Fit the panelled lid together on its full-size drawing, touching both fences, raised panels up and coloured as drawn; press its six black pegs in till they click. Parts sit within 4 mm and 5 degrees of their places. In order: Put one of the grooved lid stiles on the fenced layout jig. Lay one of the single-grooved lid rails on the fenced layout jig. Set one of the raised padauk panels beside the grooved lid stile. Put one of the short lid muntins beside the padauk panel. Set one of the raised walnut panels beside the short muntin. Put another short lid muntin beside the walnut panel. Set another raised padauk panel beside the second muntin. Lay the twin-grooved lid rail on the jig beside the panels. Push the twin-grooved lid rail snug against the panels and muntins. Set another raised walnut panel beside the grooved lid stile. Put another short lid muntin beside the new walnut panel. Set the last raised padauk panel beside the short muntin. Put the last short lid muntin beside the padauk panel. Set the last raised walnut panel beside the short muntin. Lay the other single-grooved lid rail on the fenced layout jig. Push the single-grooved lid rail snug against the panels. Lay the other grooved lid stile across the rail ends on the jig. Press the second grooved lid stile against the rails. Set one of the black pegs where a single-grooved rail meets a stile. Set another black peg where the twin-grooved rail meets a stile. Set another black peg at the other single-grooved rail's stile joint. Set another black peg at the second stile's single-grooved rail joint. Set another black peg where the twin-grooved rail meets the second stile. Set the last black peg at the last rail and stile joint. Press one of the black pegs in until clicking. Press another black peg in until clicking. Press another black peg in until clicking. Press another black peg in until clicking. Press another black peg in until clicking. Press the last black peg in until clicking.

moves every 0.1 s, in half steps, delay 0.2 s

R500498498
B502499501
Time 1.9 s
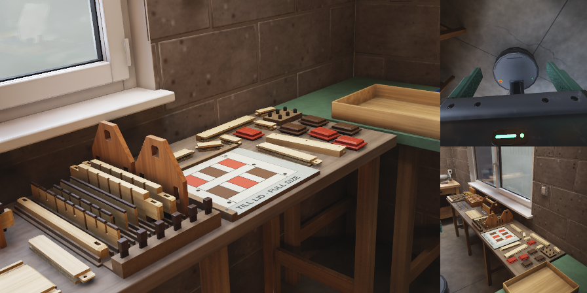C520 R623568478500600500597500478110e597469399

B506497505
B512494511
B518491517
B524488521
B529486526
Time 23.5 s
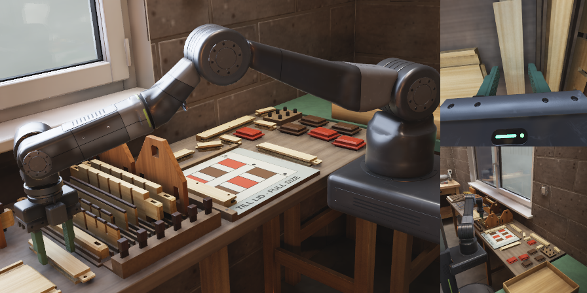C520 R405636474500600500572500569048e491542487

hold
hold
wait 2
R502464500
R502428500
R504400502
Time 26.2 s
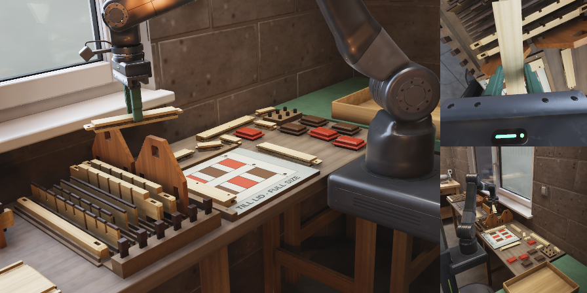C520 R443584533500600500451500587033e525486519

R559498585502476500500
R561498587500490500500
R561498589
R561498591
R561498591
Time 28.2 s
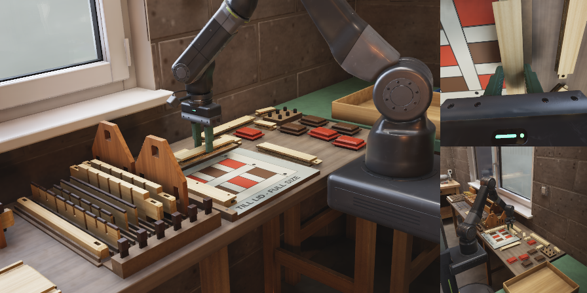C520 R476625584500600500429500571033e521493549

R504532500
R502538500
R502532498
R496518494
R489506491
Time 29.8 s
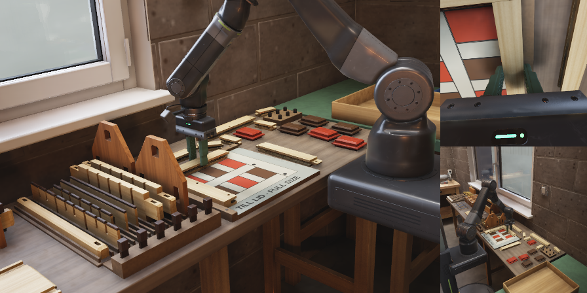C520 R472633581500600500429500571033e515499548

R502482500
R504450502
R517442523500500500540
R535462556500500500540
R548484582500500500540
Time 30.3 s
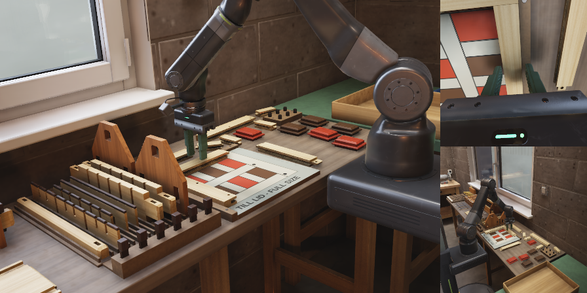C520 R472627581500600500429500571039e517496547

R553494591500500500540
R555496591500502500540
R555498589502502500520
R553500589502500500500
R553500589
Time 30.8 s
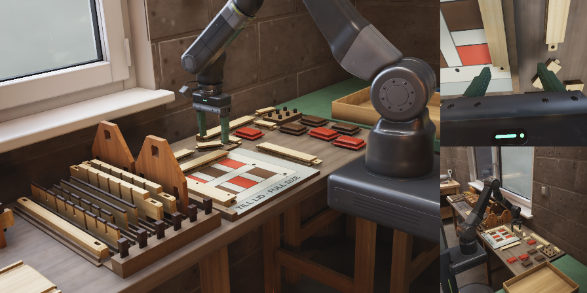C520 R485623604500600500430500571079e525494559

R553498589
R553498589
R553498589
R553500589500502500500
R548498582
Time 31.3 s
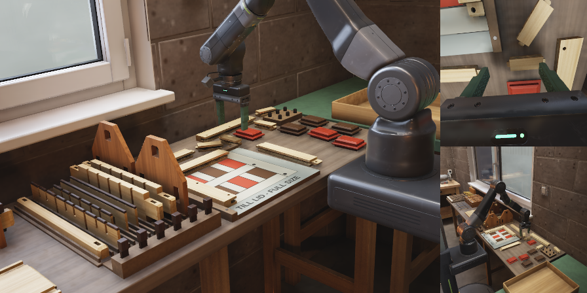C520 R499624628500600500430500571085e532497573

R542498570
R528498547
R513498519
hold
hold
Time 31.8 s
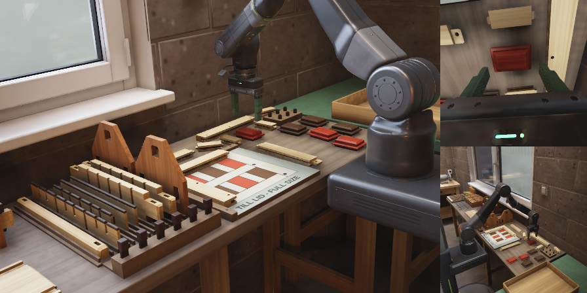C520 R509624646500600499430500572085e538501585

hold
hold
R500500496
hold
hold
R500498498
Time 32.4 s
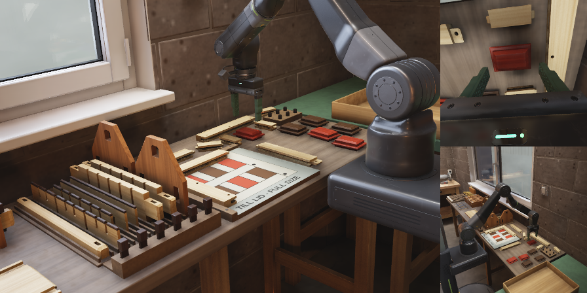C520 R509624646500600500430500572085e538501585

hold
R500502498
R504522496
R508544492
R506554494
R504548496
R502528498
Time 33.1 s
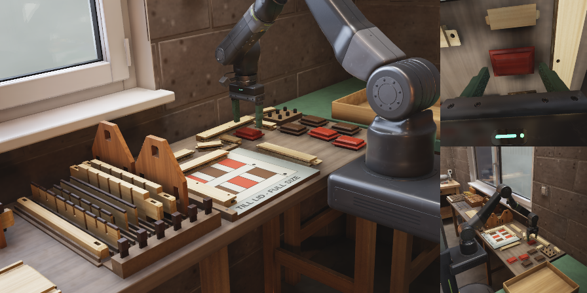C520 R510630645500600500430500572085e537504586

hold
hold
R500498498502500500476
hold
R500498498500500500500
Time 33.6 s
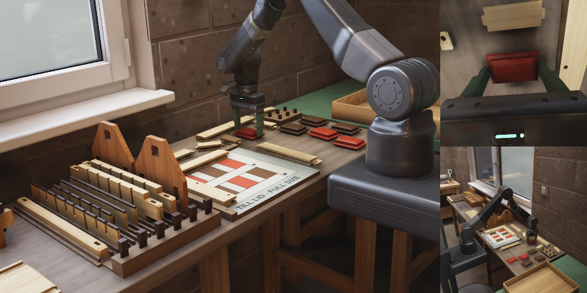C520 R510635645500600500430500572085e535507589

hold
hold
hold
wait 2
R502468498
R500438492
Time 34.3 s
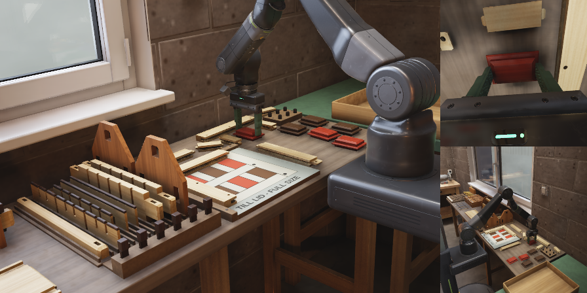C520 R510635645500600500430500572071e535507589

R488436467
R475454435
R465476414
R461490406
R461498404
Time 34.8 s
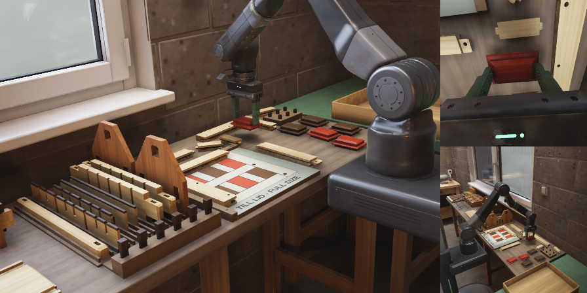C520 R507624638500600500430500572071e537499580

R461500404
R463500404
R463500402500498500500
R461500404
R463500404
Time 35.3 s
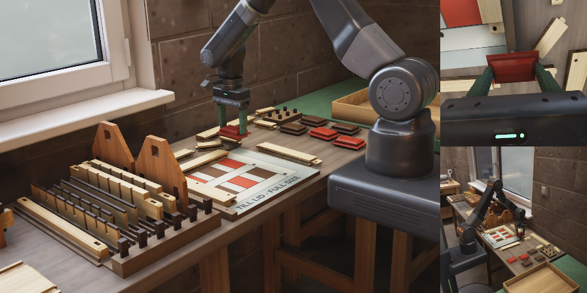C520 R496623613500600501430500572071e531493565

R463500404
R463500404
R461500404
R463500404
R463500406
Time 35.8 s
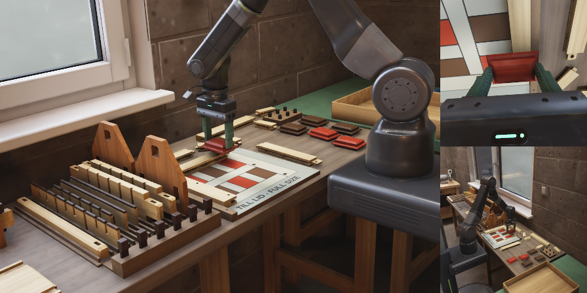C520 R486624586500600501430499571071e526490550

R463500408
R468500420
R477500435498498500500
R488498465
hold
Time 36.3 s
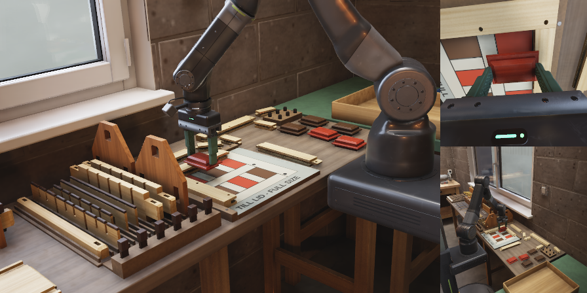C520 R475624562500600501430499571071e521490535

hold
hold
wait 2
R504498500
R506498502
R504498502
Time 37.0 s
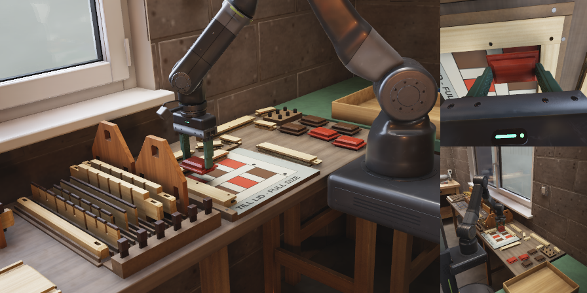C520 R473624557500600500429500570071e521490533

hold
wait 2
R502516500
R502532500
R502538500
R502534500
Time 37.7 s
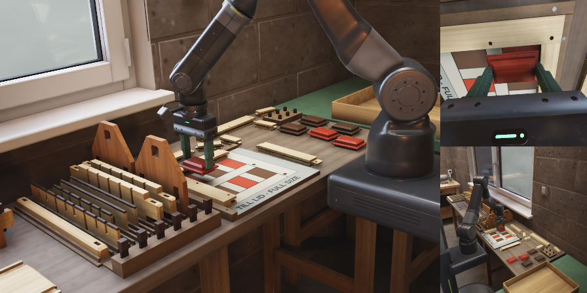C520 R473626557500600500429500570071e520491533

R500520496
R496506492
R493500490
R493500490
R496500494
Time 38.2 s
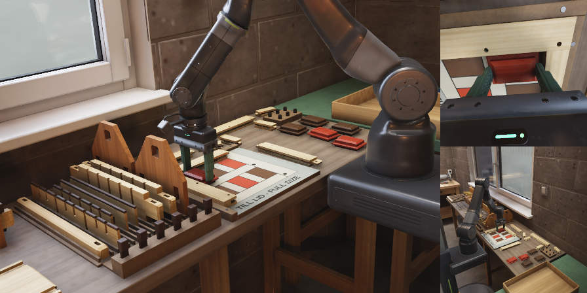C520 R473633557500600500429500570071e515495533

hold
hold
hold
R502500500500502502510
R502500500500502502506
hold
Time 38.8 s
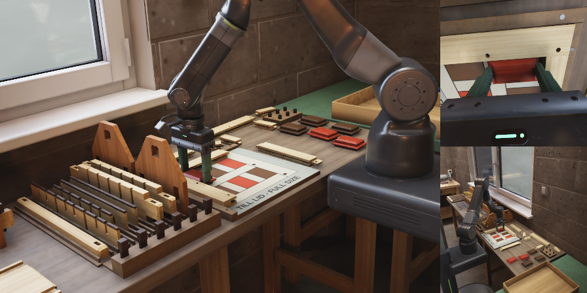C520 R471633555500600500429500570071e515495533

R502500500500500500500
R502482502
R504450506
R512442531500500502508
R526464571
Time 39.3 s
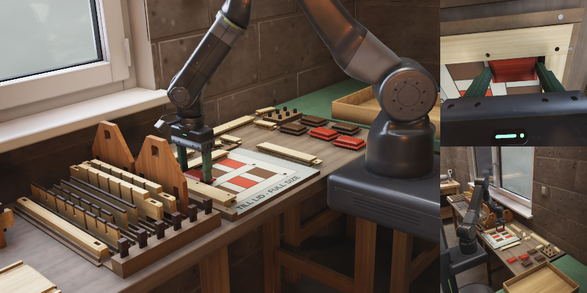C520 R471630556500600500429500571077e515495533

R531488598
R534498606
R534500604
R534498604
R534498604
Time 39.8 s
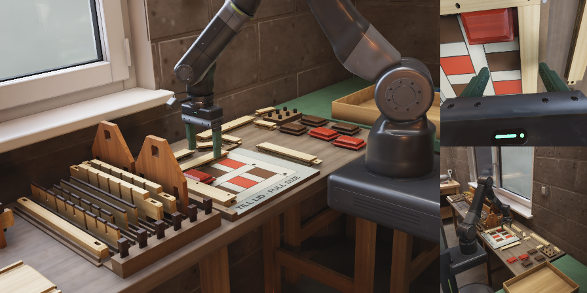C520 R478624577499600500429500571085e522490543

R534498604
R536498604
R536498604
R534498604
R534500604
